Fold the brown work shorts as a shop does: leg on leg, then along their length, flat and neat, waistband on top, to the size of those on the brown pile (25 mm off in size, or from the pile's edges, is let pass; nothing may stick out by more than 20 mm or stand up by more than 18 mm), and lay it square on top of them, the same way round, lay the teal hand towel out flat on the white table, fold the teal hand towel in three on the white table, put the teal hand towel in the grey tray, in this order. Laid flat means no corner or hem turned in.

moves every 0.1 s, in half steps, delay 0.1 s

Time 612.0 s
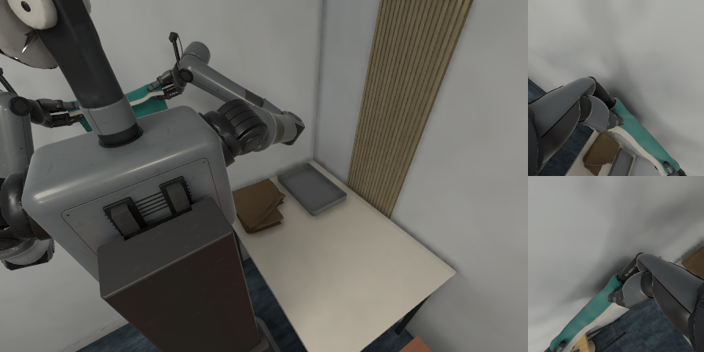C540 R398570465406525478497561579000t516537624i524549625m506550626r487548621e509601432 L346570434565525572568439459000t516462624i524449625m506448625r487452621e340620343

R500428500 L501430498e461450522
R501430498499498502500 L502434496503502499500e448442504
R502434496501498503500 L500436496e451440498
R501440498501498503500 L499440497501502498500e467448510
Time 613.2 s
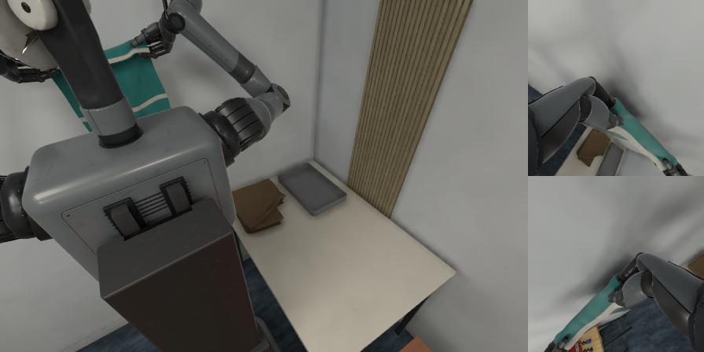C540 R398539464406522475493561579000t516537624i524549625m506550626r487548621e500585442 L346539433567522571566440456000t516462624i524449625m506448625r487452621e325596348

hold
hold
hold
hold
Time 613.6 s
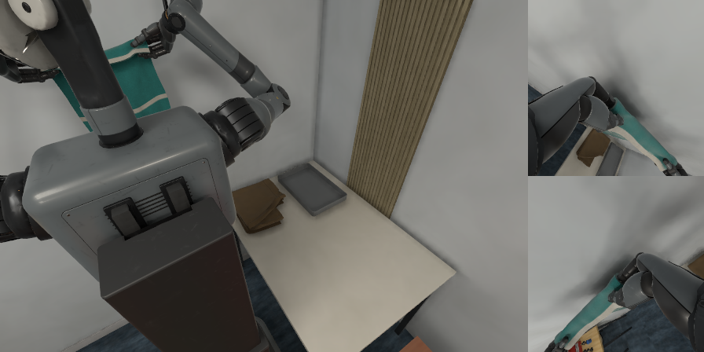C540 R398539464406522475493560579000t516537624i524549625m506550626r487548621e501585442 L346539433567522571566440456000t516462624i524449625m506448625r487452621e325596348

hold
B500500498
B501500492
B501500485
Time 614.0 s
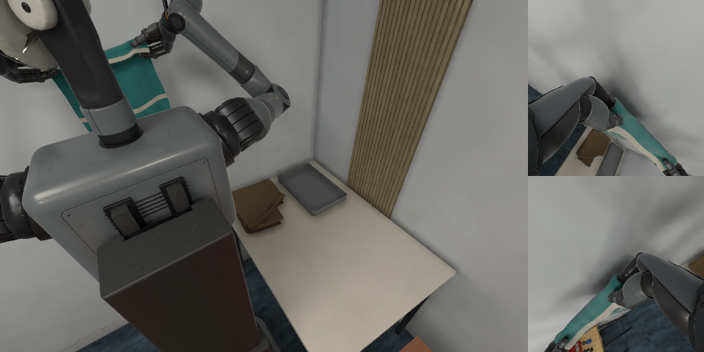C540 R398539464406522475493560579000t516537624i524549625m506550626r487548621e501585441 L346539433567522570566440456000t516462624i524449625m506448625r487452621e325596349

B501500477
L505500503 B502500470
B503500464
B503500458
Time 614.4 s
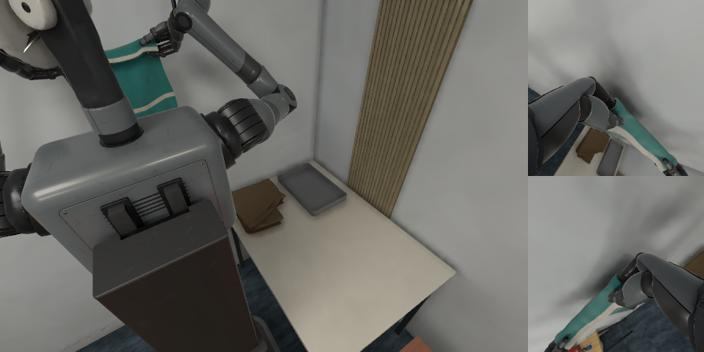C540 R408539467404522482499560580000t516537624i524549625m506550626r487548621e510585437 L354539441572522565563440451000t516462624i524449625m506448625r487452621e327596360

R504500502 B503500453
B504500447
L503498499 B505500443
L503498499500502500500 B505500437
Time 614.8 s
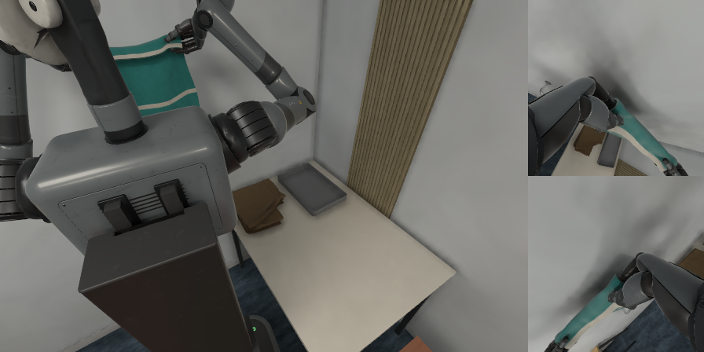C540 R429539473402522496511560579000t516537624i524549625m506550626r487548621e526585427 L371539454581522554555440442000t516462624i524449625m506448625r487452621e332596379

R503500499 B505500433
B505500428
L503498499 B505500425
R504498497500502500500 B505499421
